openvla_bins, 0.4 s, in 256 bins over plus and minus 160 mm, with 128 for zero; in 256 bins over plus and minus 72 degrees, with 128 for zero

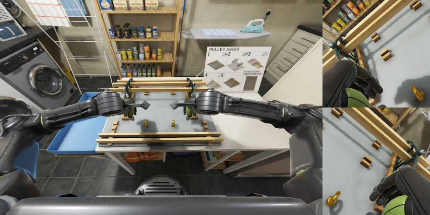R 129 39 540, 0 67 74, -2 -74 67, 19, tips 15 30 125, 21 64 125, 4 64 125, -13 64 122, -27 66 109. L -140 41 538, 0 67 75, 2 75 -67, 18, tips 15 -30 124, 21 -63 125, 4 -63 125, -13 -64 122, -28 -66 110. Base. Head 0 50. Camera 546, 0 -64 -77

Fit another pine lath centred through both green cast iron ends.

128 127 130 128 128 128 50 128 128 128 128 128 128 128 128 128 128 128 128 128 128 128 128 127 130 128 128 128 49 128 128 128 128 128 128 128 128 128 128 128 128 128 128 128 119 128 128 128 128
